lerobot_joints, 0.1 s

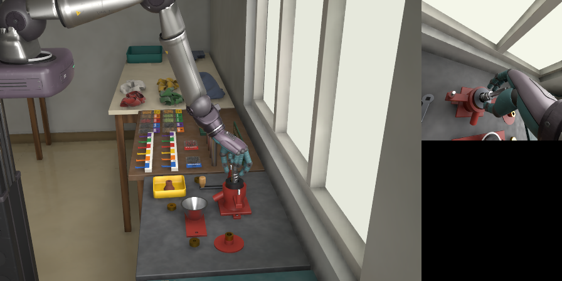R joints 2 80 11 82 54 -29 -39, 628 22 135, -1 -2 -100, 92 -38 0, 34, tips 15 22 125, 24 71 126, 6 71 125, -10 41 59, -22 41 54. Torso joints 971. Base. Camera 423 -1215 751, 10 92 -38, 99 -10 0
{"j1.pos": 1.9, "j2.pos": 79.7, "j3.pos": 11.4, "j4.pos": 81.7, "j5.pos": 54.0, "j6.pos": -29.1, "j7.pos": -39.4, "grip.pos": 35, "thumb_x.pos": 14.7, "thumb_y.pos": 22.5, "thumb_z.pos": 124.6, "index_x.pos": 23.7, "index_y.pos": 71.0, "index_z.pos": 125.7, "middle_x.pos": 5.7, "middle_y.pos": 71.1, "middle_z.pos": 125.3, "ring_x.pos": -10.1, "ring_y.pos": 41.4, "ring_z.pos": 58.7, "little_x.pos": -21.8, "little_y.pos": 40.9, "little_z.pos": 53.5, "t1.pos": 970.9, "forward.pos": 0.0, "left.pos": 0.0, "turn_left.pos": 0.0}

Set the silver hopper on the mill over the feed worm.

{"j1.pos": 1.9, "j2.pos": 79.3, "j3.pos": 11.4, "j4.pos": 82.0, "j5.pos": 54.2, "j6.pos": -29.0, "j7.pos": -39.5, "grip.pos": 39, "thumb_x.pos": 14.7, "thumb_y.pos": 17.5, "thumb_z.pos": 124.5, "index_x.pos": 23.7, "index_y.pos": 75.8, "index_z.pos": 125.7, "middle_x.pos": 6.2, "middle_y.pos": 76.2, "middle_z.pos": 125.4, "ring_x.pos": -10.1, "ring_y.pos": 40.3, "ring_z.pos": 62.8, "little_x.pos": -21.3, "little_y.pos": 38.9, "little_z.pos": 56.5, "t1.pos": 970.9, "forward.pos": -0.1, "left.pos": 0.1, "turn_left.pos": 0.0}
